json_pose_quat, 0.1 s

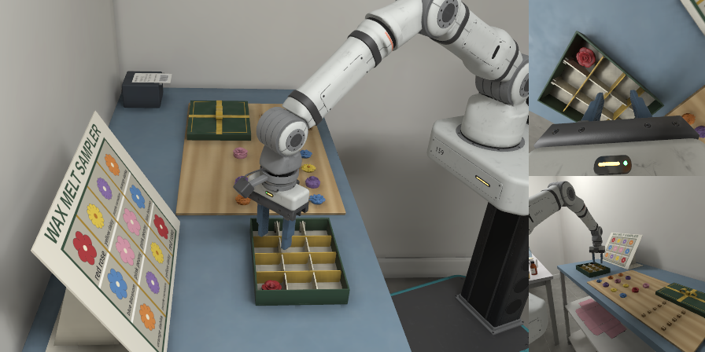R 720 150 68, 0 0 -100, 43 -90 1, 47. Base. Camera 1107 925 721, -36 -78 -51, -92 40 4
{"arm": {"position": [0.720, 0.150, 0.068], "rotation": [0.003, 0.975, 0.221, 0.001], "gripper": 0.047}, "base": [0.000, 0.000, 0.000]}

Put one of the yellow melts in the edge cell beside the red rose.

{"arm": {"position": [0.696, 0.100, 0.069], "rotation": [0.000, 0.975, 0.221, -0.003]}}
